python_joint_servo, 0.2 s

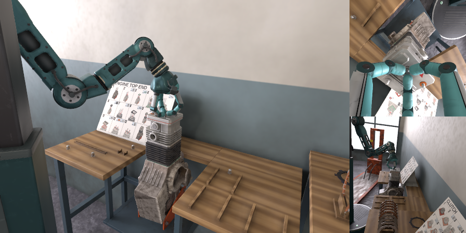R joints 78 23 102 -23 -89 -144, 139 -468 230, 6 -6 -100, 49 87 -3, 10, tips 0 -14 136, 11 6 137, -12 7 136. Torso joints 762. Base. Camera -592 -230 485, 89 -33 -32, -34 -94 4
arm.servo_j([1.369, 0.402, 1.785, -0.398, -1.561, -2.520])
arm.gripper.move(0.010)
arm.move_thumb(0.000, -0.014, 0.136)
arm.move_index(0.011, 0.006, 0.137)
arm.move_middle(-0.012, 0.007, 0.136)
torso.move(0.762)
base.move(0.000, 0.000, 0.000)

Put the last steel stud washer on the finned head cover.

arm.servo_j([1.369, 0.402, 1.784, -0.399, -1.561, -2.520])
arm.gripper.move(0.014)
arm.move_thumb(0.000, -0.016, 0.136)
arm.move_index(0.013, 0.007, 0.137)
arm.move_middle(-0.014, 0.008, 0.136)
